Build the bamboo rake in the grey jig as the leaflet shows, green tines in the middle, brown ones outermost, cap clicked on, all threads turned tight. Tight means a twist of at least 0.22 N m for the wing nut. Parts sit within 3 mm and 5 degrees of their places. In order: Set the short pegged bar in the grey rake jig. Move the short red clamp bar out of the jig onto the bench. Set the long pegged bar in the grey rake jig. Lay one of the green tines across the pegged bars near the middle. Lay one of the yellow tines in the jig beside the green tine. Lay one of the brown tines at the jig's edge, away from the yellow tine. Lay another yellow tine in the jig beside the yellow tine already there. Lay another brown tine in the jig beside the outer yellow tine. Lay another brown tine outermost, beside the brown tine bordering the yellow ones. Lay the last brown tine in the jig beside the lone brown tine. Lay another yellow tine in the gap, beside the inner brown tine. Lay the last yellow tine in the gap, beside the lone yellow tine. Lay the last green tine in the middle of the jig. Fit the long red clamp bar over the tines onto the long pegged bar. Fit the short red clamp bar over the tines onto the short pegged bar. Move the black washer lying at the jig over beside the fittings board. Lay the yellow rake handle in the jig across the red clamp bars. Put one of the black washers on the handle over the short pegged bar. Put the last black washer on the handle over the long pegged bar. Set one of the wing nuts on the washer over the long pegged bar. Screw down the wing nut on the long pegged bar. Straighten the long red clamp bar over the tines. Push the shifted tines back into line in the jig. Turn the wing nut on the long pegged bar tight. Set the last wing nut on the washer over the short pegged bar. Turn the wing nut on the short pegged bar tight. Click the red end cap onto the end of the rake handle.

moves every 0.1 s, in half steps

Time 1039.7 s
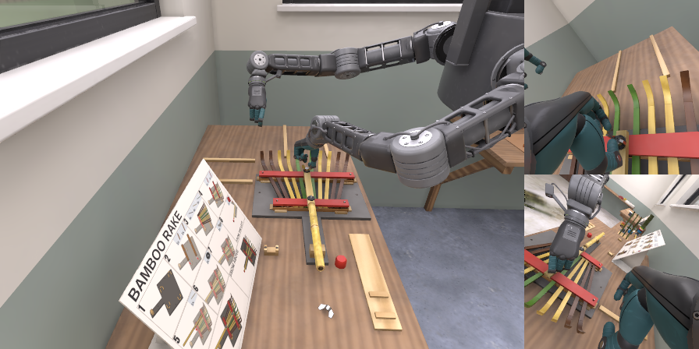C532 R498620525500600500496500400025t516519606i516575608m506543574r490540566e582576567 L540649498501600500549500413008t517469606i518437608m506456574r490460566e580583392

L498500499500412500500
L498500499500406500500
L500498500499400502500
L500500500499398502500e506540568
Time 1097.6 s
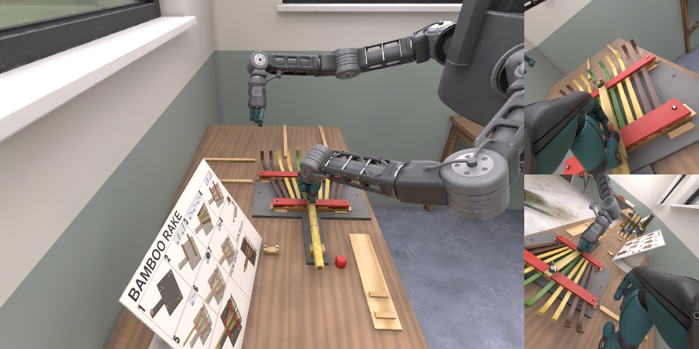C532 R498620525500600500496500400025t516519606i516575608m506543574r490540566e582576567 L537655456500600500496500400005t518468606i518438608m506457574r490460566e594583368

L500498504500590500500e456506560
L501500503500592500500
L501500503500592500500
L501500503498592499500
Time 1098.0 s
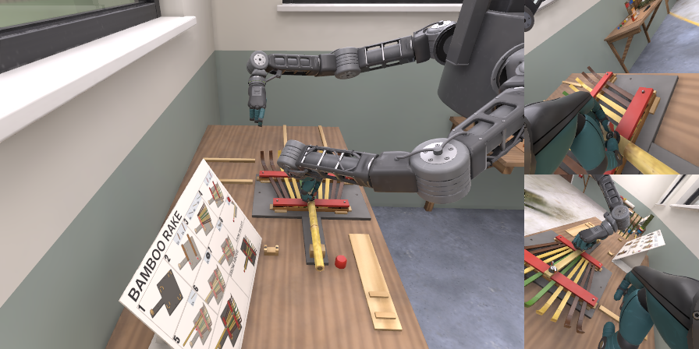C532 R498621525500600500496500400025t516519606i516575608m506543574r490540566e582576567 L538655457500600501437500423005t518468607i518439608m506457574r490460566e586584382

L501500503498590499500e456490583
L501500503498590499500
L501500503497588501500
L501500503499574502500i500501499
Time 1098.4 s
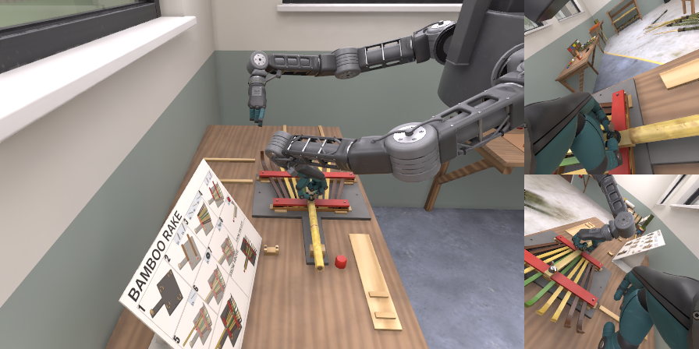C532 R498620525500600500496500400025t516519606i516575608m506543574r490540566e582576567 L538655457500600501404500474005t518468607i518439608m506457574r490460566e578582398

L500500500499554502500t498498499
L500500500497530501500t498498498
L500500500497512501500t498498498
hold
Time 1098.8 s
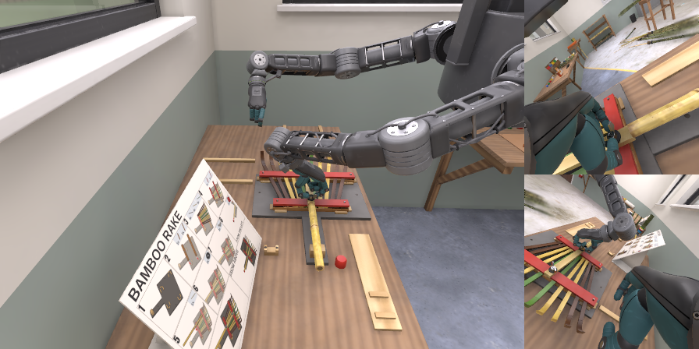C532 R498621525500600500496500400025t516519606i516575608m506543574r490540566e582576567 L538655457500600501400500492005t518468606i518439608m506457574r490460566e576581403

hold
L499500502497484501500t498499499i500499500e501494489
L499498502499466502500t498500499i500498500
L500498500500448500500
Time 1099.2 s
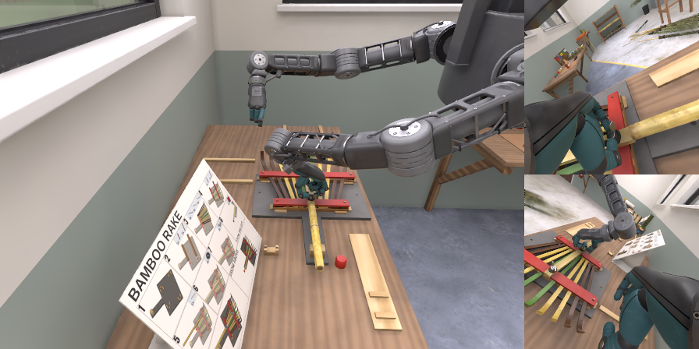C532 R498620525500600500496500400025t516519606i516575608m506543574r490540566e582576567 L538654457499600500403499477006t517468606i518438608m506457574r490460566e577581401

L500498500500440500500
L500500500500444500500t499500500
L498500499500452500500
L499498497500452500500t501501500e518500455
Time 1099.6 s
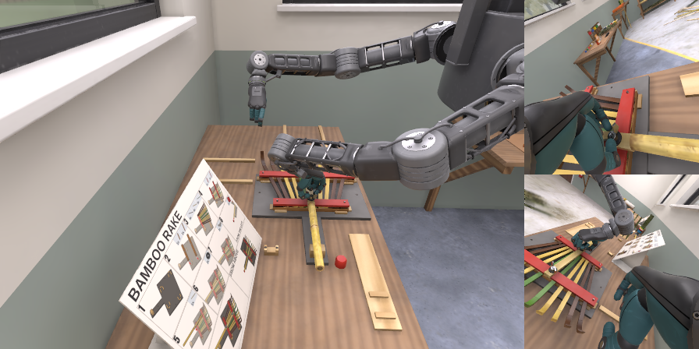C532 R498620525500600500496500400025t516519606i516575608m506543574r490540566e582576567 L538654457500600500419500442006t516468605i518437608m506457574r490460566e580583392

L499492497500446500500t502501501
L499484497500424500500
L499480497500404500500e549496413
L500482496500394500500e553486410
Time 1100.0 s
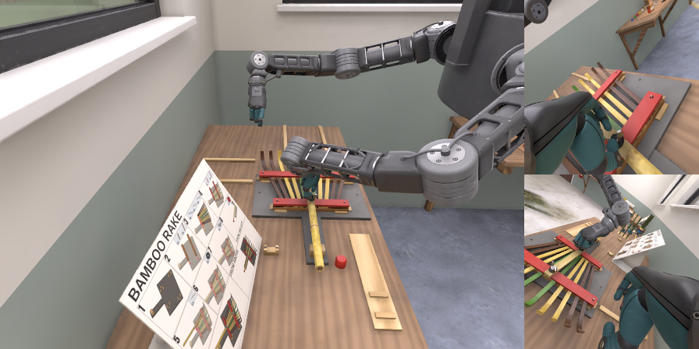C532 R498621525500600500496500400025t516519606i516575608m506543574r490540566e582576567 L537651456500600499463499407007t518469606i518437608m506457574r490460566e587583378

L499484497502396501500e549480422
L500490500502404501500
L503496499502414501500e539494455
L503498499500420500500e542520470
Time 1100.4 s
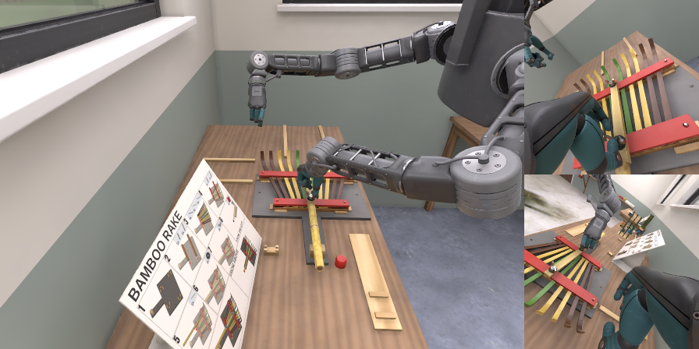C532 R498620525500600500496500400025t516519606i516575608m506543574r490540566e582576567 L537649456500600500528500404007t518469606i518437608m506457574r490460566e596579365

L503500499500420500500e548546482
L502500501500418500500e551568497
L500500500500412500500e555588515
L500500500499402502500e552598535
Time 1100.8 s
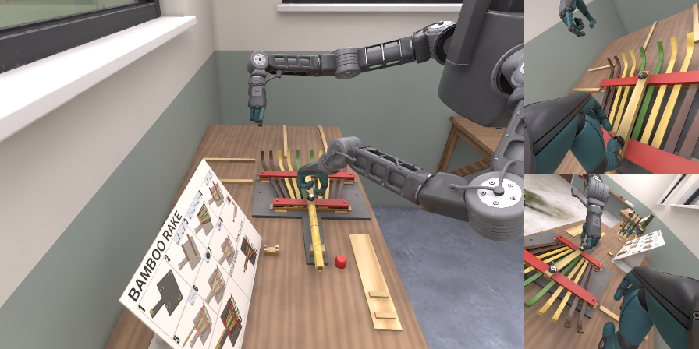C532 R498620525500600500496500400025t516519606i516575608m506543574r490540566e582576567 L538649456501600500577500436007t518469606i518437608m506457574r490460566e606592364

L499502497499392502500
L499500497499388502500
L498498499499388502500
L501500503497388501500
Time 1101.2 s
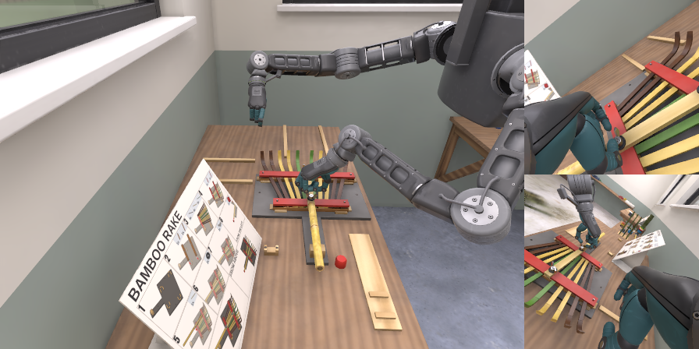C532 R498620525500600500496500400025t516519606i516575608m506543574r490540566e582576567 L538649455500600501600500508007t518469606i518437608m506457574r490460566e610608376

L503506504498388499500
L504512502498388499500e482544614
L504518502498398499500e484532606
L503520504496420498500
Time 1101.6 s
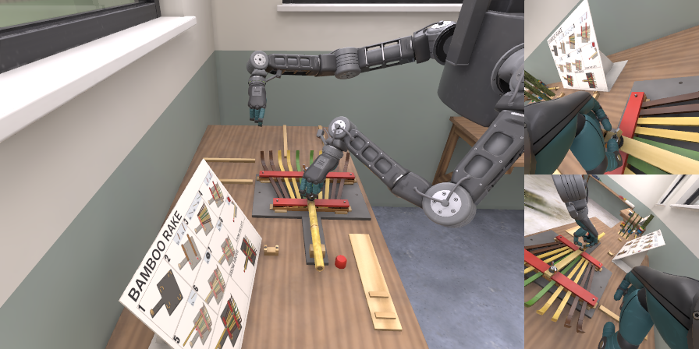C532 R498620525500600500496500400025t516519606i516575608m506543574r490540566e582576567 L538652456499600502568499574007t518469606i518437608m506457574r490460566e608618397

L503520504496446498500
L502516501498474499500
L500510500500502500500t500498499i500501499
L499506497500526500500t500496499i500504499m500500499r500500499
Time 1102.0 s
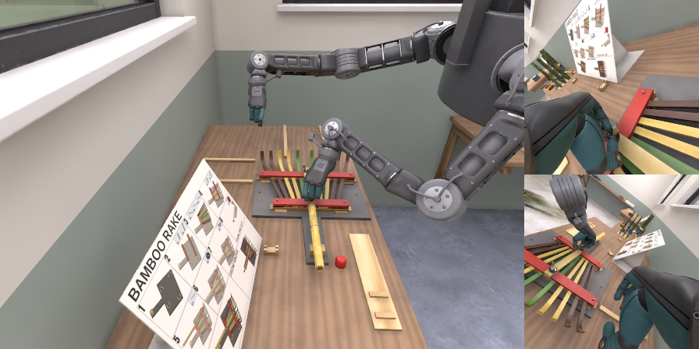C532 R498620525500600500496500400025t516519606i516575608m506543574r490540566e582576567 L538654456500600501558499582006t518468606i518437607m506457574r490460566e608620404

L499504497500550500500t500499500i500501500m500500501r500499500
L501502498498574499500t500497499i500503499m500500499r500500499e509480421
L499502497500588500500t500496498i500503498m500500497r500500497
L498500499500594500500
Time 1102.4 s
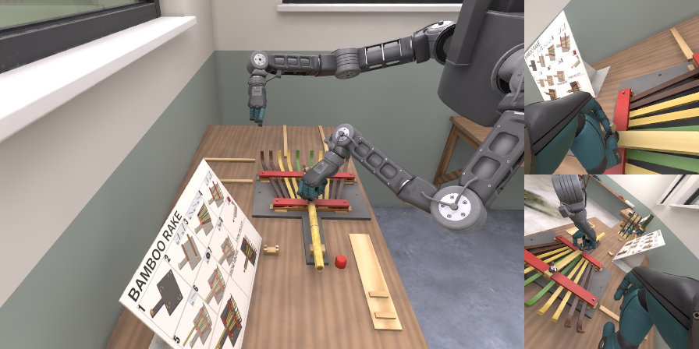C532 R498620525500600500496500400025t516519606i516575608m506543574r490540566e582576567 L538655456500600500591500542003t518466605i518440606m506457571r490460564e610616390

L498500499500594500500t500497499i500503499m500500497r500500497e509456408
L498500499501596498500t499498500i500502500m500500497r500500497
L498500499503596499500m500500497
L497500501503594499500t499499500i500501500m500500497r500499498
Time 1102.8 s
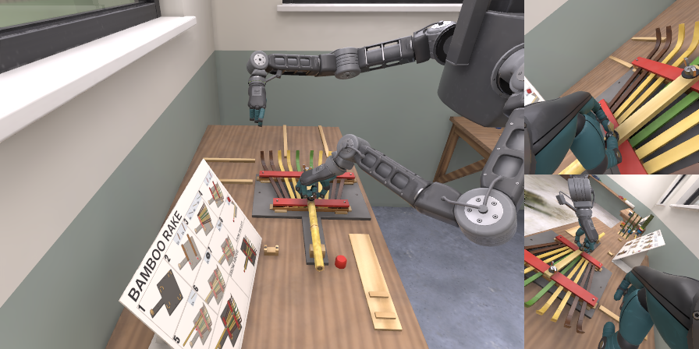C532 R498621525500600500496500400025t516519606i516575608m506543574r490540566e582576567 L538655455500600500597500476003t518465606i518439607m506457568r490460560e611607373

L497500501502594501500t499500500m500499499
L498500504501594498500i500501500m500499501r500499500
L498502504501590498500t499500500m500500502r500500502e465440476
L498502504501586498500t499500500i500501500m500500503r500501503
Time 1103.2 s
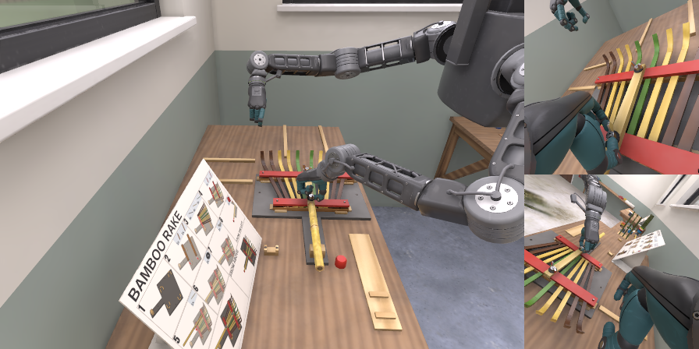C532 R498620525500600500496500400025t516519606i516575608m506543574r490540566e582576567 L537655456500600500563500423005t519467606i518439608m506456568r490459561e607595365

L501500503502584501500
L500500504502584501500i500500499m500500503r500500502
L500500504501582498500
L500500504501574498500i500501500r500500502
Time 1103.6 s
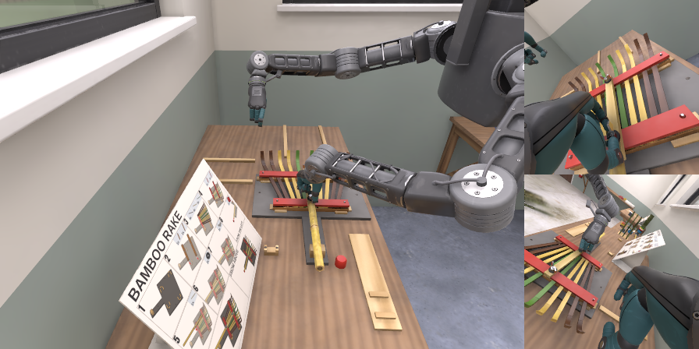C532 R498621525500600500496500400025t516519606i516575608m506543574r490540566e582576567 L537655456500600500511500401005t520467606i518438607m507456572r490459563e600590368

L502500505500560500500t498498499i500503499r500500501
L503500504500540500500t498497499i501504499m500500498r500500498
Lm500500497
Li500503499m500500497r500500497
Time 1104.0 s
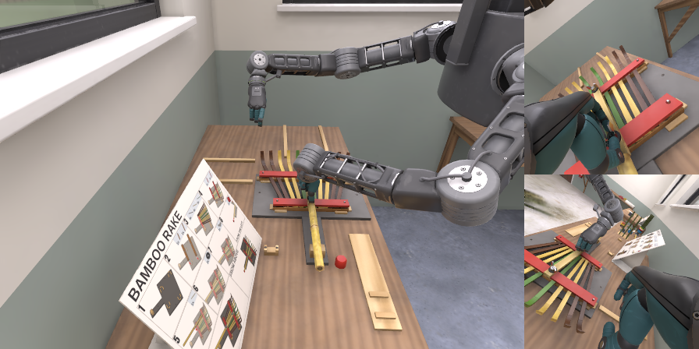C532 R498620525500600500496500400025t516519606i516575608m506543574r490540566e582576567 L537655456500600500489500401005t521467607i518439608m507456569r490459562e596591373

Lt497497499i500502499m500500498
Lt497498499i500501499
L502502501500512500500m500500501r500500501
L501502503500526500500t497499499m500500502
L501502503500546500500m500500502r500500502
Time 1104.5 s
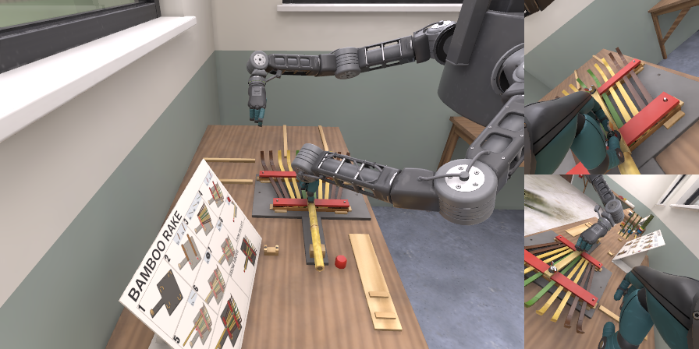C532 R498620525500600500496500400025t516519606i516575608m506543574r490540566e582576567 L537655456500600500481500402005t521467606i518438608m507456569r490459561e595591374

L503502504500562500500t497498499
L503500504500572500500i501503499
L503500504498574499500t497497499m500500499r500500499e456488560
L501500503498564499500r500500498
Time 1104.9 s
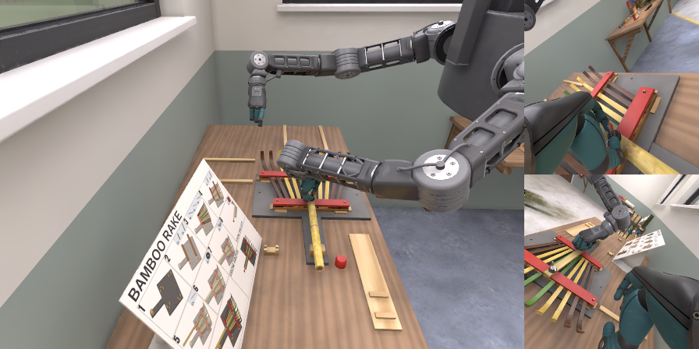C532 R498620525500600500496500400025t516519606i516575608m506543574r490540566e582576567 L537655457500600501439500421005t522467606i518438608m507456570r490459562e587590385

L502502501498550499500m500500498
L502502501500532500500t495498499
hold
Li500502499
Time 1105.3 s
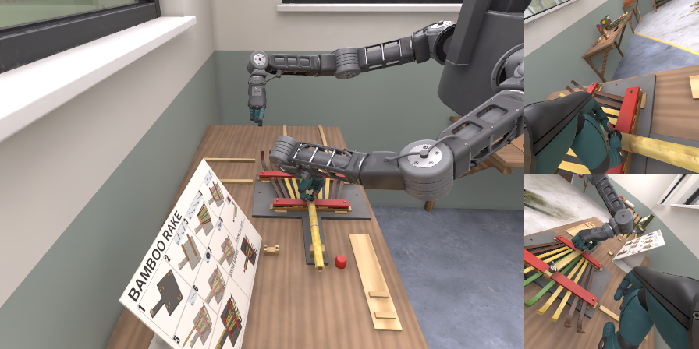C532 R498620525500600500496500400025t516519606i516575608m506543574r490540566e582576567 L537655457500600501422500438005t523467606i518438608m507456568r490459561e584589390

Lm500500501
hold
L502502501500512500500
L502502501500524500500
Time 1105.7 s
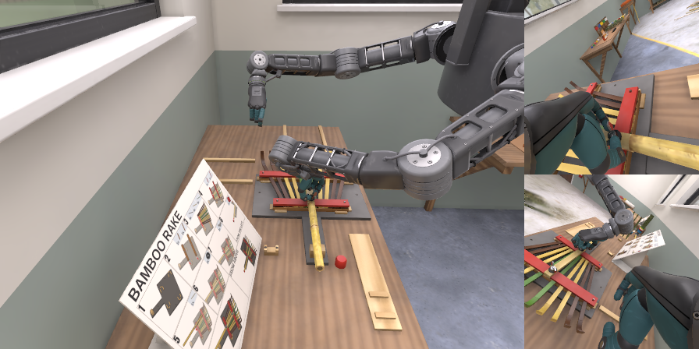C532 R498620525500600500496500400025t516519606i516575608m506543574r490540566e582576567 L537655457500600501419500441005t523467606i518438608m507456569r490459561e584589391

L504502502500540500500i501503499
L504502500497554501500
L503502499497554501500m500500499
L502502501500544500500
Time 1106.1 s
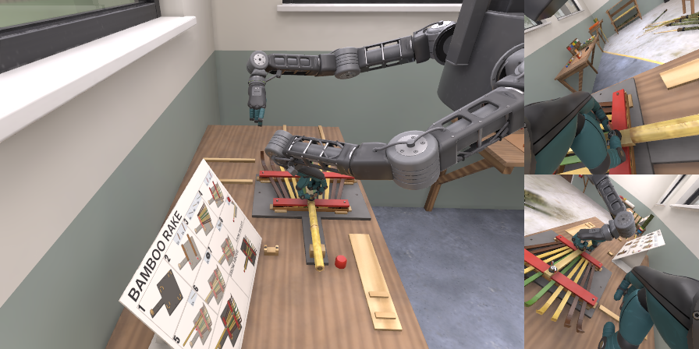C532 R498620525500600500496500400025t516519606i516575608m506543574r490540566e582576567 L538655457499600500405499470005t523467606i518438608m507456568r490459561e580588398

L503500499500528500500
hold
hold
hold
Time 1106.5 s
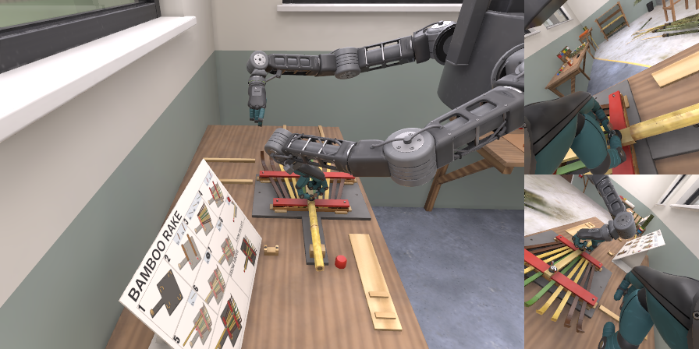C532 R498620525500600500496500400025t516519606i516575608m506543574r490540566e582576567 L538655457499600500403499478005t523467607i518437608m507456568r490459561e579587401

L501502498500516500500e493490510
L501502498500530500500m500500501
L501502498500546500500
L503502499500556500500
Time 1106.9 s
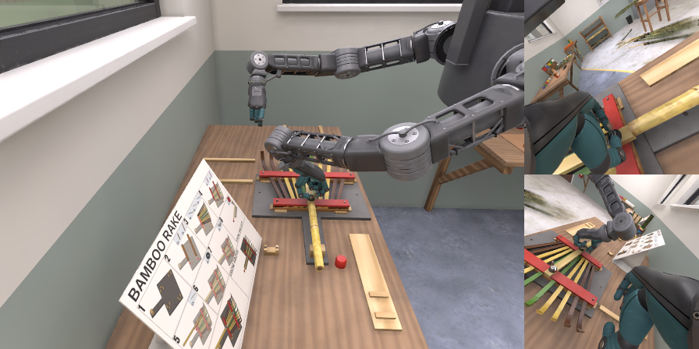C532 R498620525500600500496500400025t516519606i516575608m506543574r490540566e582576567 L538655457499600500400499500005t523467606i518437608m507456569r490459561e578585404

L501502498500552500500
L501502498500540500500
L501502498500524500500
Lt494498499m500500499
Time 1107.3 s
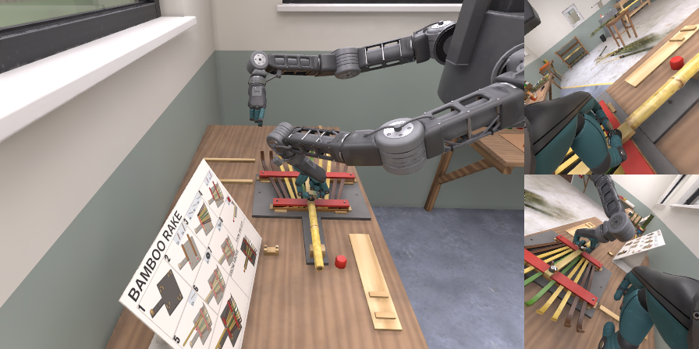C532 R498620525500600500496500400025t516519606i516575608m506543574r490540566e582576567 L538655457500600501403500523005t524467606i518437608m507456569r490459561e577584408

Li501504498
Lr500499499
hold
L499502497500498500500
L499502497500492500500m500500499
L499500497500480500500
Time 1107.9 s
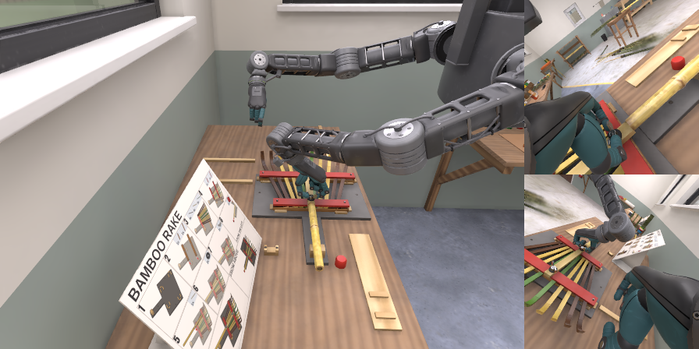C532 R498620525500600500496500400025t516519606i516575608m506543574r490540566e582576567 L538655457500600501402500520005t524466606i518437608m507456568r490458560e577584408

L499500497499470502500
L499500497500458500500r500500499
L498500499500450500500e508504471
L500498500500446500500
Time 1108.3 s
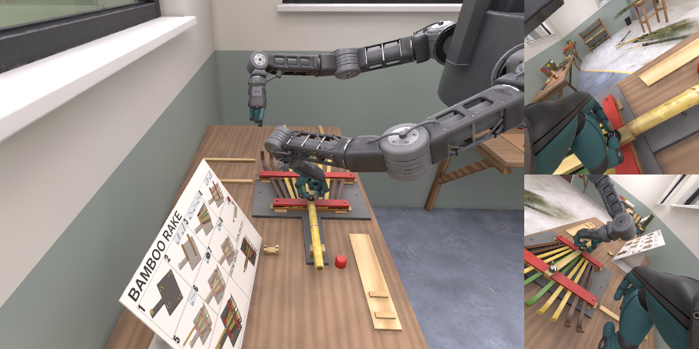C532 R498620525500600500496500400025t516519606i516575608m506543574r490540566e582576567 L538655457500600500400500491004t520466606i518438608m507456567r490458559e578586403

L500494500500446500500
L500484500500454500500r500500501
L499474502500466500500i500501500m500500501
L499472502500480500500r500501502
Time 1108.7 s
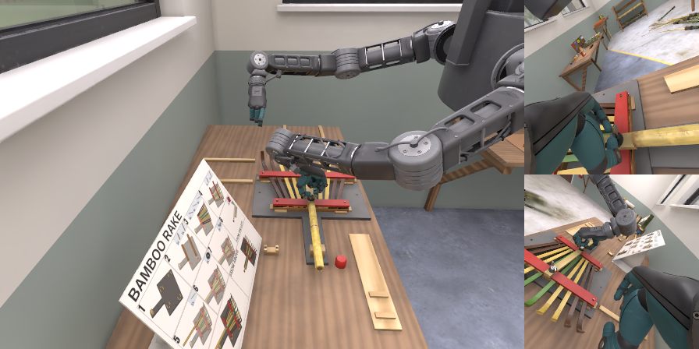C532 R498620525500600500496500400025t516519606i516575608m506543574r490540566e582576567 L538652457500600500408499460002t518465606i518441607m507456567r490458560e581587396

L500476500500490500500t499502501i499498501m500500506r500502506
L500486500m499500506r500501505
Lm500500502r500500504
Lm500500502
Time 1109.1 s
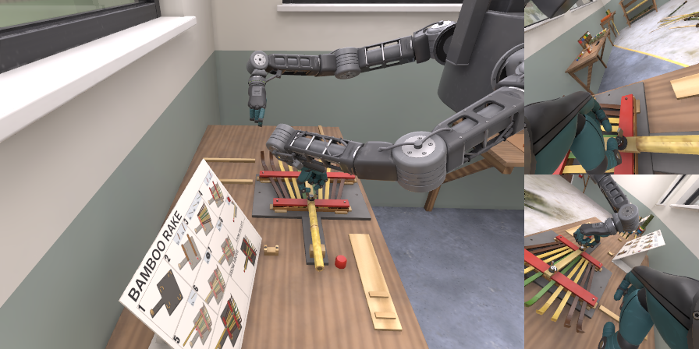C532 R498620525500600500496500400025t516519606i516575608m506543574r490540566e582576567 L538649457500600500410499456004t517467607i518439608m507457573r490460566e581586394

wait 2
Lt500504504i500497505m499500505
Lt500515514i498483515m499495522
Lt500530517i500468517m498473543
Lt499537511i505466509m499448543
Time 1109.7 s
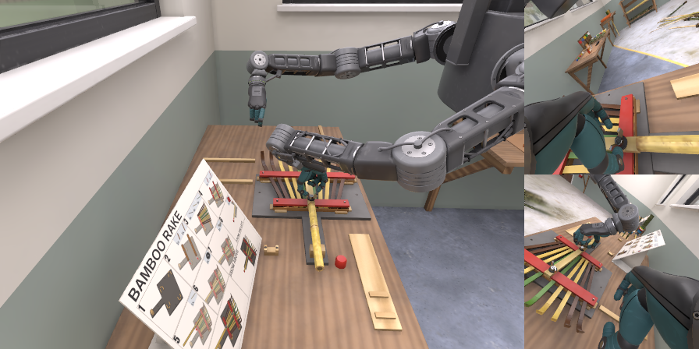C532 R498620525500600500496500400025t516519606i516575608m506543574r490540566e582576567 L538649457500600500410499456034t518483621i516419624m505451600r490460566e581586394

Li507478501m501449525
Lt498514499m502465507
Lt498506498i503495499m502483500
Lt499503499
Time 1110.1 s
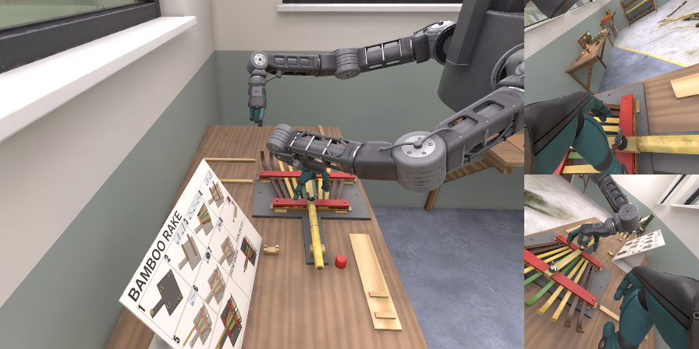C532 R498620525500600500496500400025t516519606i516575608m506543574r490540566e582576567 L538649457500600500410499456096t515511623i523396625m506397626r490460566e581586394

hold
Lt500496501i500502501m500502500
L501492498502498501500t500483501i500515501m500512500
L501480494t500484501i500514501m500512500
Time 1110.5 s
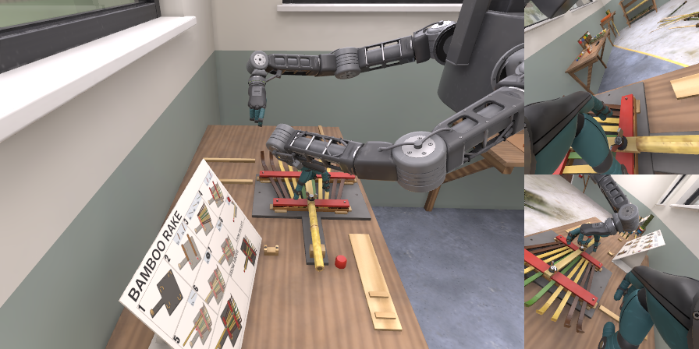C532 R498620525500600500496500400025t516519606i516575608m506543574r490540566e582576567 L538648457499600500410500456091t515505624i524400626m507398625r490460566e581586393

L506472476503492504500t500488500i500510499m500512500
L514468455504484505500t500488500i500509499m500512500
L522474426509474509500t500487500i500512500m500512500e551488396
L529482403512468513500t500494500i500512500m500512500e575484374
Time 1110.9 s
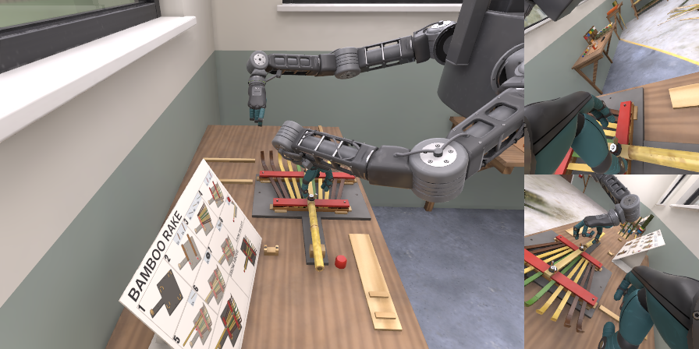C532 R498620525500600500496500400025t516519606i516575608m506543574r490540566e582576567 L540642448495600503416498446057t515487624i524417625m507415625r490460566e587584380

L534496385513460514500t500496500i500505500m500505500e598482368
L537508375515456514500t500498500i500503500m500505500e615478375
L538516373517456515500t500496500i500502500m500502500e624468388
L538520373517456515500t500501500i500501500e625456404
